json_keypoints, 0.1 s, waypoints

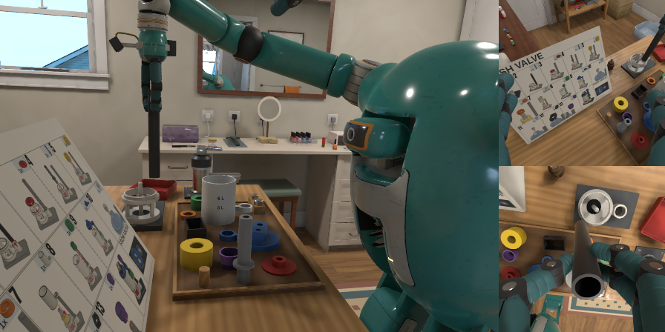R 554 -184 279, 0 0 -100, 20 -98 0, 14, tips 0 -15 145, 12 16 146, -12 16 146. L 425 231 425, 70 -45 -56, -57 -82 -4, 126, tips 0 75 145, 12 -74 147, -12 -74 147. Base. Camera 495 589 333, -19 -95 -23, -98 18 5
{"right": {"points": [553.7, -183.8, 398.6, 550.9, -167.3, 278.6, 557.5, -200.2, 278.6], "thumb": [0.0, -14.8, 144.9], "index": [11.5, 15.7, 146.0], "middle": [-11.5, 16.0, 146.3]}, "left": {"points": [341.2, 285.2, 492.3, 383.3, 171.0, 422.2, 466.2, 291.2, 428.6], "thumb": [0.0, 75.1, 145.4], "index": [11.5, -74.1, 146.5], "middle": [-11.5, -74.1, 146.5]}, "base": [0.0, 0.0, 0.000]}

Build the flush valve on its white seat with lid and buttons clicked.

{"right": {"points": [577.1, -250.9, 398.7, 577.6, -241.4, 278.7, 579.0, -261.3, 278.8], "thumb": [0.0, 1.6, 137.3], "index": [11.5, 3.8, 141.7], "middle": [-11.5, 3.0, 141.3]}, "left": {"points": [340.2, 285.5, 491.8, 382.7, 171.2, 421.9, 465.3, 291.5, 428.2]}, "base": [-0.4, 0.2, 0.000]}
